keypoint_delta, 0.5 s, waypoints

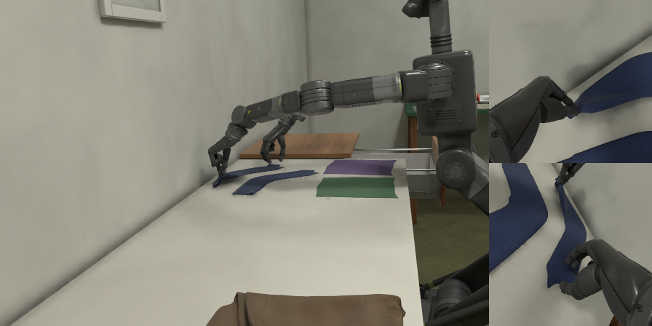R 96 409 1924, 0 100 0, -94 0 -34, 35, tips 15 22 124, 24 72 126, 6 72 125, -10 40 66, -21 39 59. L -108 393 1693, 1 100 0, 96 -1 -28, 0, tips 15 -42 126, 17 -54 126, 6 -45 63, -10 -43 56, -22 -42 51. Base. Camera 1227, -1 21 98, 100 7 0

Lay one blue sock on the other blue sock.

R500521500503499502495499499t500500500i500500500m500500500r500501500l500500500 L500500500t505458479i507538479m500500500r500500500l500500500
